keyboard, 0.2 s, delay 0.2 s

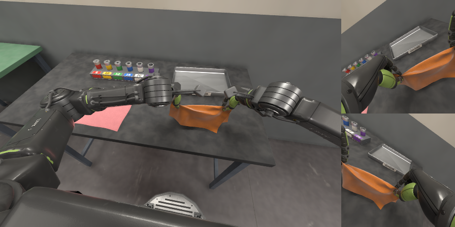R 213 405 348, -16 98 12, 9 -11 99, 0, tips 16 39 124, 17 54 125, 6 45 64, -10 42 57, -22 42 52. L 28 408 365, 18 98 9, -8 11 -99, 0, tips 15 -38 124, 17 -53 125, 6 -45 64, -10 -43 57, -22 -41 52. Base. Head 10 52. Camera 539, 0 79 61, 100 0 0

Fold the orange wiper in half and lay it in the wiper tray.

R> d1 f22 w23 L> d2 f21 w23
